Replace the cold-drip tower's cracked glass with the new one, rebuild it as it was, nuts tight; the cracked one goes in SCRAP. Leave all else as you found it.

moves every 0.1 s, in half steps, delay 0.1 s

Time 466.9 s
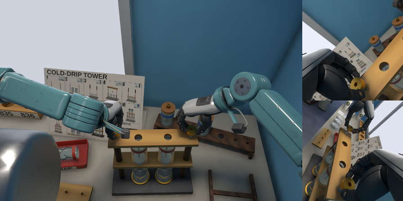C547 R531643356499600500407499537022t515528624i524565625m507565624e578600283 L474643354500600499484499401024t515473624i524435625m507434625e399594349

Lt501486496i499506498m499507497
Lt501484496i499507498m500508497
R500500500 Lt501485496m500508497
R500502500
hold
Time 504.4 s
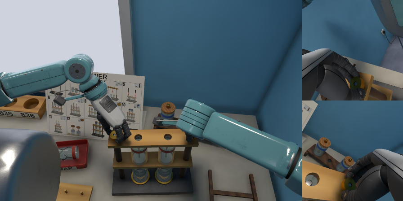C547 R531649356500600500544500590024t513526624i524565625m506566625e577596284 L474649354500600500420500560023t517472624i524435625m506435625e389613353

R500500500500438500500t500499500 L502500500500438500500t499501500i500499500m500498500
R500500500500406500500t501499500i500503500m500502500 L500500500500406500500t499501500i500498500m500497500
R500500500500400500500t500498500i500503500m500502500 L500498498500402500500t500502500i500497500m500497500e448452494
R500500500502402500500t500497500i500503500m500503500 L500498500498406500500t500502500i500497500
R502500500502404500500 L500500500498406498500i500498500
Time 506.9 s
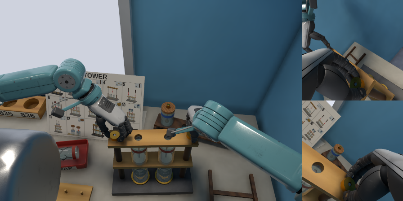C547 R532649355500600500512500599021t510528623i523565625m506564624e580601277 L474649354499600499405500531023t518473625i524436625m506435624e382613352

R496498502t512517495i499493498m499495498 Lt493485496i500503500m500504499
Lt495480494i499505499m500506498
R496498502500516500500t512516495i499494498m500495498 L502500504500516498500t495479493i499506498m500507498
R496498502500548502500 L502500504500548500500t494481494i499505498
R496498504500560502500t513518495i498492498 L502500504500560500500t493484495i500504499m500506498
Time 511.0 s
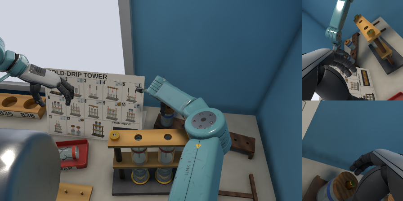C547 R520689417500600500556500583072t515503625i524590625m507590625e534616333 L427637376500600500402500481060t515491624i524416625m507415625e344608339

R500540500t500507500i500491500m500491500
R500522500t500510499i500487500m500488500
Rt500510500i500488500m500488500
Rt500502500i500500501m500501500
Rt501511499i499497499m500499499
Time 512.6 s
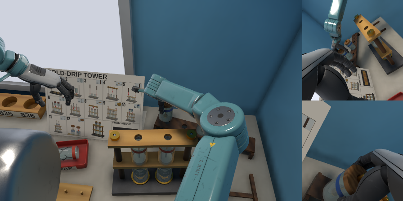C547 R516676408500600500552499586050t515513625i524578625m506578625e542606329 L427637376500600500402500481060t515491624i524416625m507415625e344608339

R469418433500490500500e533442468
R469418433498490500500e527442467
R469418433498490500500e523446467
R469416433498490500500
R471416433498490500500t502525496m500489498
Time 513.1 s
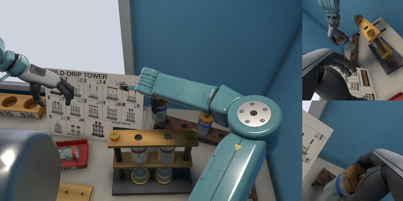C547 R508655391501600501544499590050t515513625i524578625m506578625e551592320 L427637376500600500402500481060t515491624i524416625m507415625e344608339

R469416435498490500500
R469418435498490500500
R469418433498490500500e509456468
R467424427498488500500e505456468
R465434424498488500500e503460470
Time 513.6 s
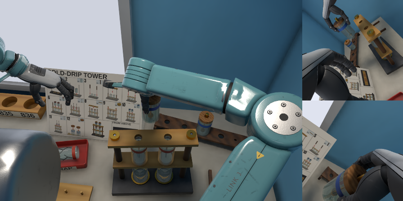C547 R499631372501600500534499594051t515513625i524578625m506579625e554578310 L427637376500600500402500481060t515491624i524416625m507415625e344608339

R465456424498488500500e501470476
R467480429498488500500e503480482
R478508455e502494494
R489524480
R496522494500498502500
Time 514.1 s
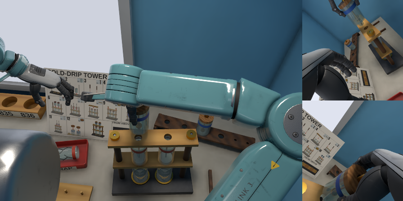C547 R492625356501600500526500596051t515513625i524578625m506579625e555574306 L427637376500600500402500481060t515491624i524416625m507415625e344608339

hold
hold
hold
R498504502498500498500
R498510502
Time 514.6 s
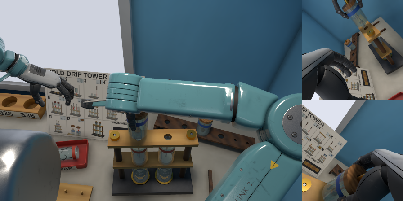C547 R492628355500600500525500597051t515513625i524578625m506579625e555575307 L427637376500600500402500481060t515491624i524416625m507415625e344608339

R500512500
R500510498
R500508500
R500508500
R500506500
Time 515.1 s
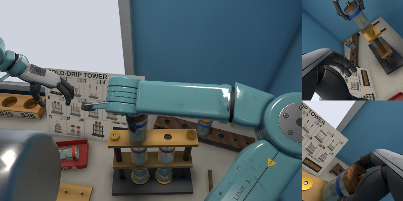C547 R492631355501600499525500597051t515513625i524578625m506579625e555576308 L427637376500600500402500481060t515491624i524416625m507415625e344608339

hold
hold
hold
R500508500
R500518500
R500522498
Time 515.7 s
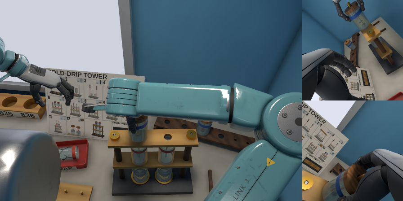C547 R492632355501600499525500597051t515513625i524578625m506579625e555577308 L427637376500600500402500481060t515491624i524416625m507415625e344608339

R500518498t502519497i498489498m500491498
R500510500t500506500i499496500m500497500
R500502500500498500500t500499500i500501500m500501500
Rt500499500
R500494500500496500500t500499500i500502500m500502500
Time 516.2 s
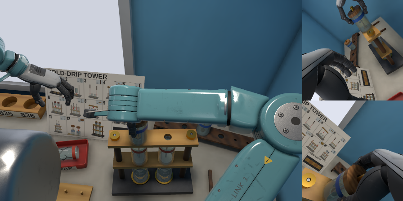C547 R492636355501600500525500597053t515511625i524579626m506579626e555579309 L427637376500600500402500481060t515491624i524416625m507415625e344608339

R500474500t500499500i500502500m500503500
R500450502t500495500i500506500m500506500
R504428504t500492500i500509500m500508500e497468478
R512418509t500497500i500504500m500503500
R539440528t500497500i500504500m500504500
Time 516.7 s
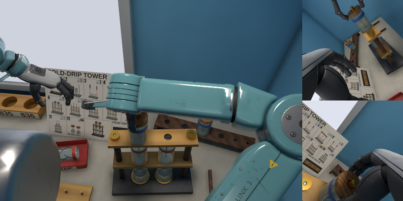C547 R492624355501600500523500597067t515504625i524587626m506587626e555573305 L427637376500600500402500481060t515491624i524416625m507415625e344608339

R566478549500498500500i500503500m500503500
R577518559500496500500
R575544555
R566560551
R564568547502498500500m500501500e528544491
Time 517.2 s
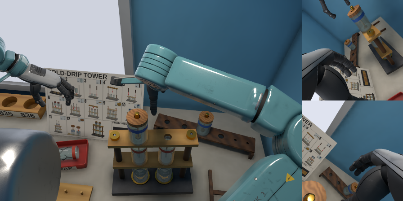C547 R507623367501600499521501598072t515503625i524590626m506590626e563581302 L427637376500600500402500481060t515491624i524416625m507415625e344608339

R562570547e524540491
R562570547502498500500i500501500e520542495
R562570547500498500500e516538497
R562570547500498500500m500501500
R562570547502498500500
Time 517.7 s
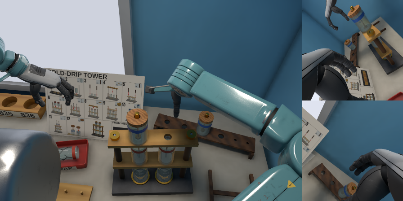C547 R524641379500600499519501598073t515503625i524591626m506591625e568592301 L427637376500600500402500481060t515491624i524416625m507415625e344608339

R562570547502498500500t500499500
R564570547502498500500
R562570545i500501500
R562568545500498500500
R560568547500496500500m500501500e487528525
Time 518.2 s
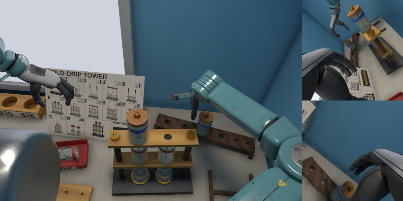C547 R541660392500600499518500598074t515502625i524591626m507591625e569602303 L427637376500600500402500481060t515491624i524416625m507415625e344608339

R558566545e483528529
R556562542502498500500e483530525
R546550534
R533536527
R517520515
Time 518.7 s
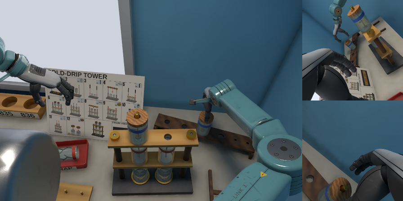C547 R556677403500600499515501599075t515502625i524592626m507592625e565610310 L427637376500600500402500481060t515491624i524416625m507415625e344608339

hold
hold
hold
R500522498t500501500m500499500
R500546498t500507500i499497500m500496499
